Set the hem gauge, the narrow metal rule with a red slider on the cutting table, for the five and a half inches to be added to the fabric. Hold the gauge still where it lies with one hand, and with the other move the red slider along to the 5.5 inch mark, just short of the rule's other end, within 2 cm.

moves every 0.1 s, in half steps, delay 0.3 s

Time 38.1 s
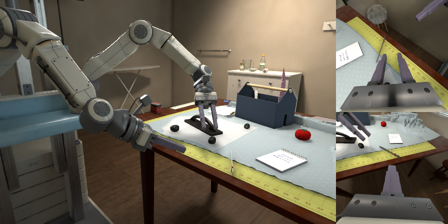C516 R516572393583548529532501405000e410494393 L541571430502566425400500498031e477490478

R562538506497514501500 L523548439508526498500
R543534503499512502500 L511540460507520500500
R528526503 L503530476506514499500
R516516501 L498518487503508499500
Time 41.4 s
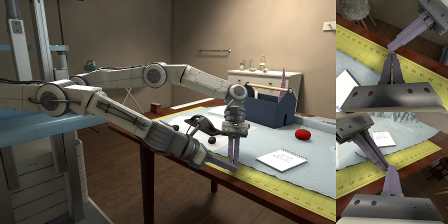C516 R551589396586548515517500402000e427537400 L551592400485578439403500524004e492527458

R497516501 L502498515
L507498528
L510498544
L515498559
L517498564
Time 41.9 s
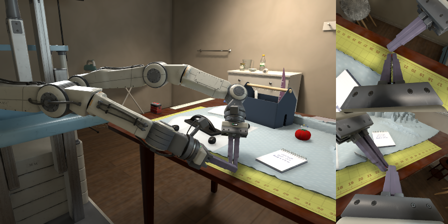C516 R552590396587548515517500402000e427537399 L551592401485577438403500524004e492527458

L517498567
L517498572
L517500572
R494514501 L518500570
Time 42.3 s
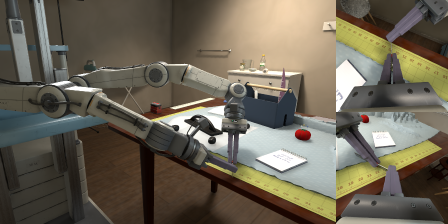C516 R552590396587548515517500402000e428538399 L553592410485578439403500524004e493527462

L515500563
R494512501 L514500553
R494510501 L510500541
L507502528
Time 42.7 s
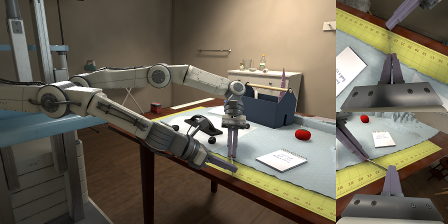C516 R552590396587548515517500402000e428538399 L556592421485578439403500524004e494529468

L504500517
hold
hold
hold
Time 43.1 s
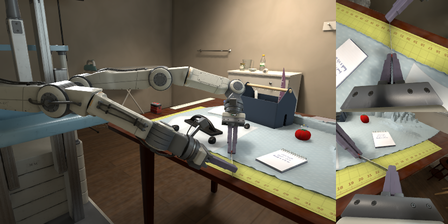C516 R552590396587548515517500402000e428538399 L558592427485578439403500524004e495532472

hold
L500500500500500500510
L500500500500500500505
hold
hold
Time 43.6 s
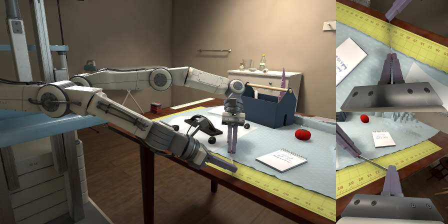C516 R551590396587548515517500402000e427537400 L558592427485578439403500524004e495532472

R497506501
R498502499
R500494500
R500480500
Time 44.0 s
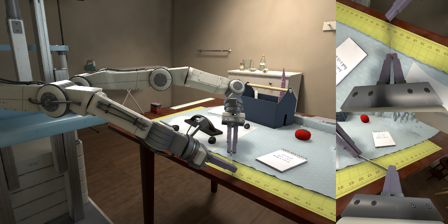C516 R551590396586548515518500402000e427537400 L558592428485578439403500524007e495532472

R497468501 L500500500500500500506
R494456499
R491460499
hold
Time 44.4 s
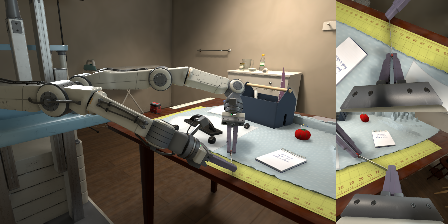C516 R551588396586549515518500402000e427537400 L558592427485578439403500524009e495532472

hold
hold
hold
hold
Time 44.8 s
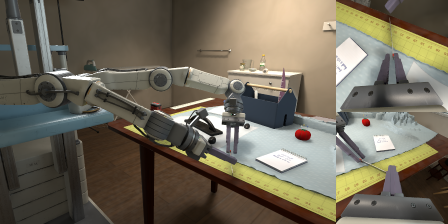C516 R550583396586549515518500402000e427531400 L558592428485578439403500524013e495532472

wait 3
L497500501500500500497
L494500501500500500493
hold
L496500500
hold
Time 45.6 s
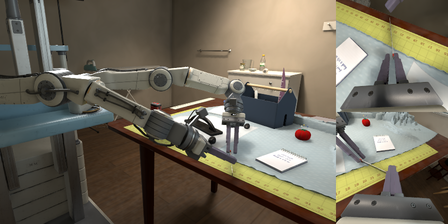C516 R550583396586549515518500402000e427530400 L558592427485578439403500524013e495532472

L498500499500500500505
hold
hold
hold
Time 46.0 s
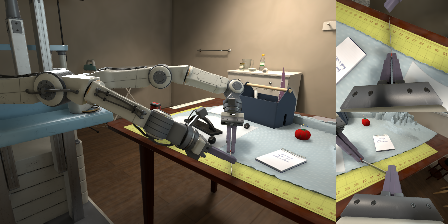C516 R550583396586549515518500402000e427530400 L557592428485578439403500524004e495530472

L500500500500500500506
hold
hold
hold
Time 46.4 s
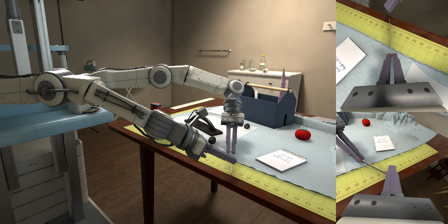C516 R550583396586549515518500402000e427530400 L557592427485578439403500524013e495530472

R492490498500500500530 L500496500500500500517
R483478497 L500492500
R469462493 L501478503
R456452492 L501464506
R442444488 L499444513
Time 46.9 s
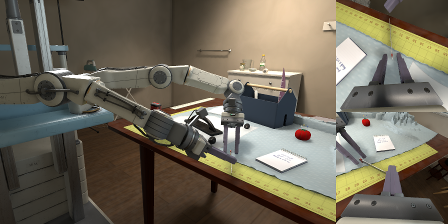C516 R550583396586549515518500402006e427530400 L557592427485578439403500524030e495530472

R433440487 L495428520
R430442487 L483418532
R435448491 L470418538
R449458492 L460428539
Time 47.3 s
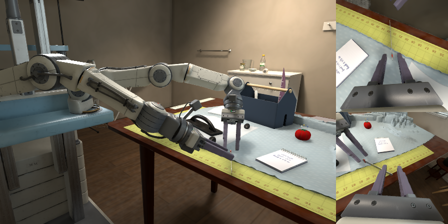C516 R545576395586549515518500402030e423517399 L557588428485578439403500524030e495528473

R464468494 L458444533
R479480496 L469466521
L483482513
hold
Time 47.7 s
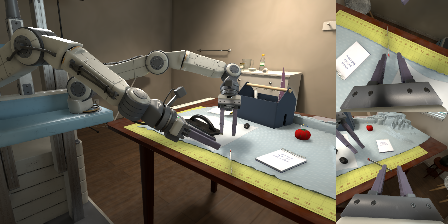C516 R535568393586549515518500402030e417502398 L554575433485578439403500524030e491514476

hold
hold
hold
hold
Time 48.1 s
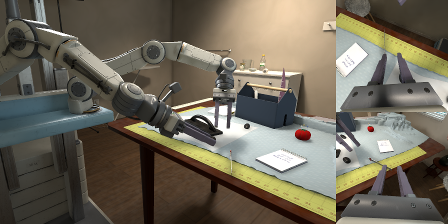C516 R532565392586549515518500402030e415499398 L550571436485578439403500524030e488507477

hold
hold
hold
hold
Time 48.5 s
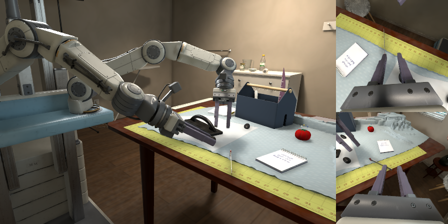C516 R532565392586549515518500402030e415499398 L550571436485578439403500524030e488507477

hold
hold
hold
hold
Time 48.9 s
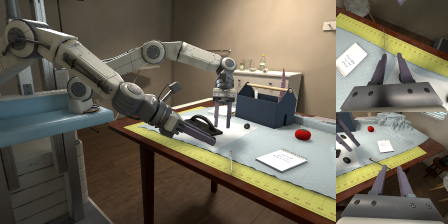C516 R532565392586549515518500402030e415499398 L550571436485578439403500524030e488507477

done
